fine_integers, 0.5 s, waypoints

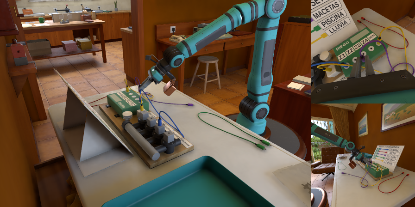R 769 -22 118, 72 -11 -69, -16 -99 0, 12. Camera 980 999 558, -24 -86 -46, -96 27 -1
76925,-2224,11795,28210,-2259,12155,1217

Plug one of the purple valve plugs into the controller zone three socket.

78822,-2457,11479,28208,-2256,12139,17
